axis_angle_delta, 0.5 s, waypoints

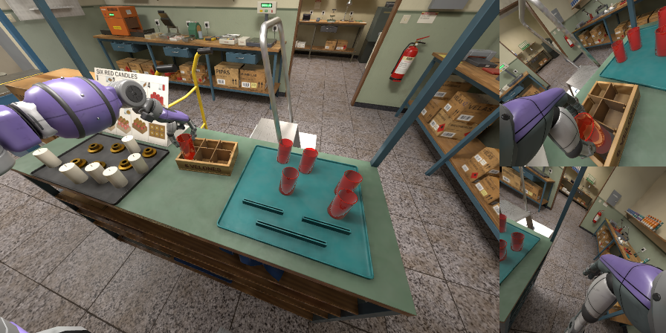R 301 -450 306, 0 0 -100, 97 -25 0, 96, tips 15 -12 123, 21 106 124, 4 106 125, -13 107 122. L 541 421 128, -1 0 -100, -92 40 1, 47, tips 16 -15 124, 24 -76 125, 7 -77 125, -10 -43 56. Base. Camera 139 26 508, 66 23 -72, 32 -95 0

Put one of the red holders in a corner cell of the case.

right position: 0.0 0.0 0.0
left position: -0.1 0.0 -3.5; rotation: -0.06 -0.98 0.21 0.2; gripper: 3.2; thumb: 0.2 -2.2 -0.4; index: -0.1 1.1 -0.2; middle: 0.0 1.1 -0.3; ring: 0.0 0.0 0.0
